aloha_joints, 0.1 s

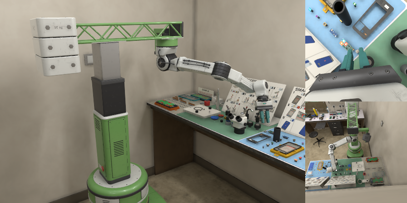R joints 72 87 -116 82 71 -80 -37, 750 -467 74, -19 -38 -91, -82 57 -7, 21. Torso joints 400. Base. Camera -643 -1449 671, 49 83 -28, 86 -51 -3
[1.260, 1.520, -2.029, 1.437, 1.231, -1.398, -0.652, 0.22, 0.400, 0.000, 0.000, 0.000]

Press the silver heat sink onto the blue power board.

[1.185, 1.480, -1.958, 1.242, 1.360, -1.516, -0.383, 0.22, 0.400, 0.000, 0.000, 0.000]
